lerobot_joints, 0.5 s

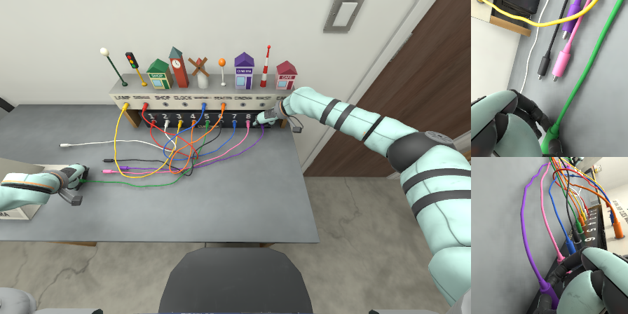R joints 74 46 -65 74 111 -51 -52, 633 -106 31, 39 0 -92, 0 100 0, 2, tips 15 28 89, 16 47 91, 5 38 52. L joints 44 108 -78 118 25 -43 86, 397 536 0, 0 42 -91, -100 0 0, 4, tips 14 -26 90, 16 -49 91, 5 -36 62. Torso joints 196. Base. Head 0 46. Camera 165 1 503, 55 0 -83, 0 -100 0
{"right_j1.pos": 74.0, "right_j2.pos": 45.9, "right_j3.pos": -64.9, "right_j4.pos": 73.9, "right_j5.pos": 111.3, "right_j6.pos": -51.4, "right_j7.pos": -51.9, "right_grip.pos": 2, "right_thumb_x.pos": 14.7, "right_thumb_y.pos": 28.1, "right_thumb_z.pos": 89.2, "right_index_x.pos": 16.2, "right_index_y.pos": 47.2, "right_index_z.pos": 91.0, "right_middle_x.pos": 5.3, "right_middle_y.pos": 38.1, "right_middle_z.pos": 52.5, "left_j1.pos": 44.0, "left_j2.pos": 107.8, "left_j3.pos": -78.4, "left_j4.pos": 118.2, "left_j5.pos": 25.1, "left_j6.pos": -42.6, "left_j7.pos": 86.1, "left_grip.pos": 4, "left_thumb_x.pos": 14.2, "left_thumb_y.pos": -26.4, "left_thumb_z.pos": 90.4, "left_index_x.pos": 15.6, "left_index_y.pos": -48.8, "left_index_z.pos": 91.1, "left_middle_x.pos": 5.2, "left_middle_y.pos": -36.3, "left_middle_z.pos": 62.0, "t1.pos": 195.6, "forward.pos": 0.0, "left.pos": 0.0, "turn_left.pos": 0.0, "pan.pos": 0.1, "tilt.pos": 45.7}

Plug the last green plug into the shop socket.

{"right_j1.pos": 74.5, "right_j2.pos": 44.2, "right_j3.pos": -64.1, "right_j4.pos": 69.9, "right_j5.pos": 113.0, "right_j6.pos": -52.7, "right_j7.pos": -54.2, "right_grip.pos": 0, "right_thumb_x.pos": 15.7, "right_thumb_y.pos": 42.3, "right_thumb_z.pos": 82.5, "right_index_x.pos": 18.7, "right_index_y.pos": 32.0, "right_index_z.pos": 80.9, "right_middle_x.pos": 5.4, "right_middle_y.pos": 37.3, "right_middle_z.pos": 53.0, "left_j1.pos": 43.9, "left_j2.pos": 107.2, "left_j3.pos": -78.5, "left_j4.pos": 117.7, "left_j5.pos": 25.1, "left_j6.pos": -42.6, "left_j7.pos": 86.0, "left_grip.pos": 0, "left_thumb_x.pos": 16.7, "left_thumb_y.pos": -44.0, "left_thumb_z.pos": 81.1, "left_index_x.pos": 18.7, "left_index_y.pos": -33.9, "left_index_z.pos": 81.8, "left_middle_x.pos": 5.2, "left_middle_y.pos": -36.4, "left_middle_z.pos": 56.7, "t1.pos": 195.5, "forward.pos": 0.1, "left.pos": 0.0, "turn_left.pos": 0.0, "pan.pos": 0.3, "tilt.pos": 45.6}
